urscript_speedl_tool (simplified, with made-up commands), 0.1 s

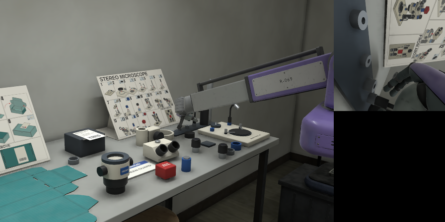R 137 483 1770, 67 50 55, -62 -3 79, 31, tips 15 25 122, 24 71 123, 6 71 123, -9 31 78, -19 32 70. Base. Camera 530, 1 24 97, 100 -3 0

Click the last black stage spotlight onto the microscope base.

speedl(in_tool([0.001, 0.001, 0.036, 0.00, 0.00, 0.00]), a=5)
rq_move(184)
set_thumb([0.000, 0.031, 0.000])
set_index([0.000, -0.015, 0.000])
set_middle([0.000, -0.024, 0.000])
set_ring([0.000, 0.000, 0.000])
set_little([0.000, 0.000, 0.000])
set_base([0.000, 0.000, 0.00])
